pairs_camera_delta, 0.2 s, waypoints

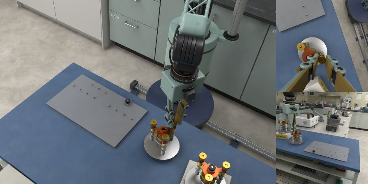R 139 105 1188, -3 68 73, 89 -31 33, 24. Base. Camera 1939, 4 -69 -73

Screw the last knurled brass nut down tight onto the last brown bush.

position x=-1 y=+1 z=+0 rotation rx=-0.1 ry=+1.3 rz=+1.4 grip=-24 | base forward=+0 left=+0 turn_left=+0.0
